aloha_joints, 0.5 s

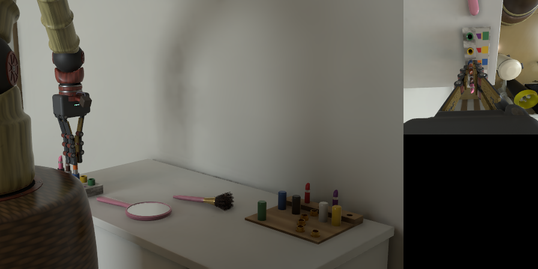R joints -47 34 30 72 -1 43 -42, 483 490 90, 1 -1 -100, -100 0 -1, 10. Torso joints 248. Base. Camera -308 -874 477, 67 71 -21, 73 -69 -1
[-0.826, 0.595, 0.530, 1.256, -0.011, 0.754, -0.741, 0.08, 0.248, 0.000, 0.000, 0.000]

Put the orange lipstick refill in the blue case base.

[-0.826, 0.612, 0.537, 1.250, -0.011, 0.735, -0.741, 0.05, 0.248, 0.000, 0.000, 0.000]
